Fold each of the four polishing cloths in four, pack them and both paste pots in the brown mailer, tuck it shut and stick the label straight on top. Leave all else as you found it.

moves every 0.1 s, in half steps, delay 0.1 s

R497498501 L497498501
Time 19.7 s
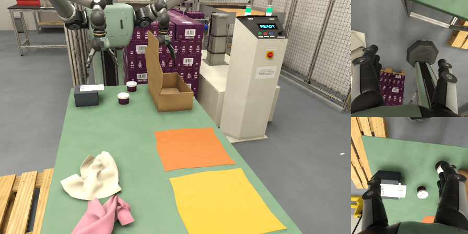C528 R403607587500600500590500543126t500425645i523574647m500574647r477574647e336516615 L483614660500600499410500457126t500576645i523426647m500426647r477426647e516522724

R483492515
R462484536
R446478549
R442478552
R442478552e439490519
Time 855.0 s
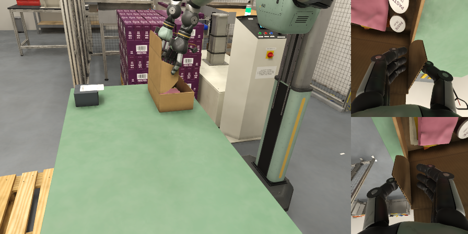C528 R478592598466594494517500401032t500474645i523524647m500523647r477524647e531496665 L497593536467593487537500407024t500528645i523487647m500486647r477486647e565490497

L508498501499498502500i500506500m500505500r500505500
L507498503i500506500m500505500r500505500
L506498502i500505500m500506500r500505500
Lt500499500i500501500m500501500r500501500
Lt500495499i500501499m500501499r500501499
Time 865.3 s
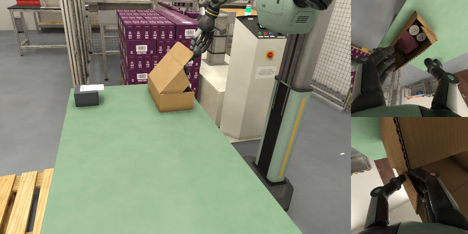C528 R494615603432527432566483427000t500483644i523500646m500500646r477500647e550535694 L526568553471595516438494422065t500543645i523460647m500460647r477460647e581469482

Rt500505499i500500499m500493496 L458490518492528482500
L456490519492528482500
L456492519494530483500
L458496520494530483500
L458504520492528482500
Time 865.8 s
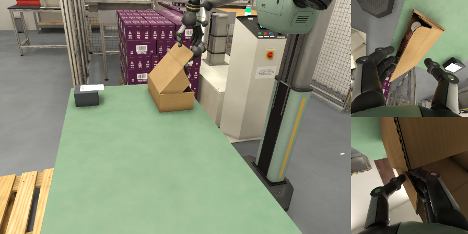C528 R494615603432528432566483427000t500483644i523501645m500500646r477501647e550535694 L513566559495599514416503445065t500543645i523460647m500460647r477460647e571468501

L460510520494528483500
L460524520494528483500
Ri500500501m500492496r500493497 L460536520493528484500
L464538520494524487500
Ri500498499m500493496 L473530515496518490500
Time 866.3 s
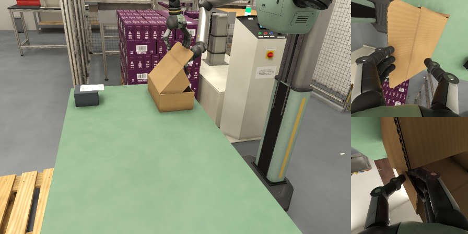C528 R494615603432528432566483427000t500483644i523501646m500500646r477501647e550535694 L502574565514599507407516468065t500543645i523460647m500460647r477460647e562478530

L486518507498510495500
hold
Ri500500501m500492496r500492496
L504498495
R501500498500500500500
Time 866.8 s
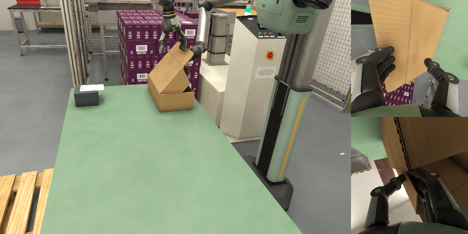C528 R494615603432528432566483427000t500483644i523501646m500500646r477500647e550535694 L500576566517598505406518472065t500543645i523460647m500460647r477460647e561482536

Ri500498498m500493496r500493496
L504498500
Ri500499499m500492496 L511496500500502500500
L517498500
R503498499i500500501r500492496 L521504502
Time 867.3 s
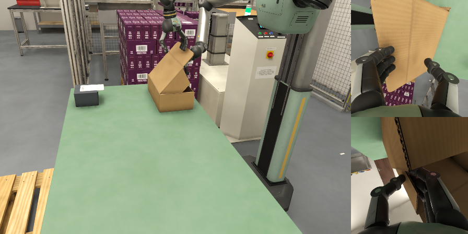C528 R494615603432528432566483427000t500483644i523500645m500500646r477501647e550535694 L501576567517598505405517473065t500543645i523460647m500460647r477460647e561481536

L519510501499500502500
Rt500504499i500498499m500493496r500493496 L519514501499500504500
L521516502498500506500e496510483
R501496498 L522520504498500506500e497510481
Ri500501500r500492496 L520524504500500506500e496510483
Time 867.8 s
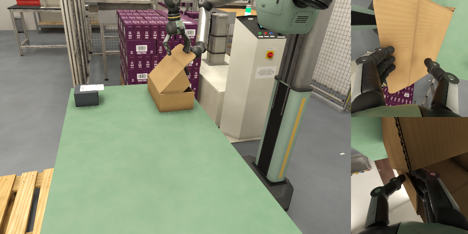C528 R494616603432528432566483427000t500482644i523500645m500500646r477501647e550535694 L505579567514599504405514472065t500543645i523460647m500460647r477460647e561480531

Ri500499499 L516526502500500506500
L513526499498500506500m500499500
L511526500498500506500
L508528501498500506500
L504526500498500506500
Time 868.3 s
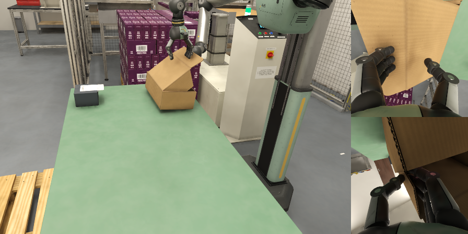C528 R494616603432528432566483427000t500481645i523499645m500499646r477501646e550535693 L507585568509600503405510472065t500543645i523460647m500460647r477460646e560482527

L503524497498502506500r500499501
L501522496498500506500
L501520496498500506500
L501516496
Rt500507498m500495498 L501512496497500503500
